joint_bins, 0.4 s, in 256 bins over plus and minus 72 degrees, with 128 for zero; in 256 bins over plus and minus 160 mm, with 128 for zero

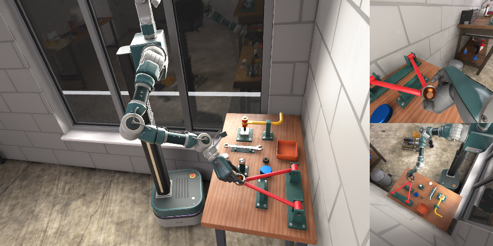R joints -37 59 7 102 -5 -45 143, 403 -534 109, 64 6 -77, 10 -100 0, 32, tips 15 14 124, 15 79 125, 6 44 73, -10 41 63, -22 38 57. Torso joints 845. Base. Camera 287 -1335 1010, -8 81 -58, 99 0 -14

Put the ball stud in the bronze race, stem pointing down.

123 131 130 138 129 123 130 89 128 127 128 128 128 128 128 128 128 128 128 130 128 128 129 127 128 128 128
